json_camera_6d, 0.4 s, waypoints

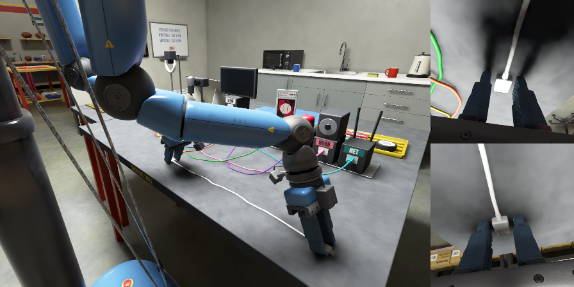R 215 196 451, 28 96 4, 77 -25 58, 30. L -154 52 804, -29 72 63, -70 28 -65, 30. Base. Camera 377, -1 -92 -39
{"right": {"position": [0.215, 0.196, 0.451], "rotation": [-0.571, 0.128, 0.811, 0.772, -0.251, 0.584], "gripper": 0.030}, "left": {"position": [-0.154, 0.052, 0.804], "rotation": [0.648, 0.632, -0.425, -0.705, 0.285, -0.650], "gripper": 0.030}, "base": [0.000, 0.000, 0.000]}

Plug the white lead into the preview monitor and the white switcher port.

{"right": {"position": [0.215, 0.197, 0.451], "rotation": [-0.571, 0.129, 0.811, 0.772, -0.251, 0.584], "gripper": 0.000}, "left": {"position": [-0.154, 0.051, 0.804], "rotation": [0.648, 0.632, -0.426, -0.705, 0.285, -0.650], "gripper": 0.000}, "base": [0.000, 0.000, 0.000]}
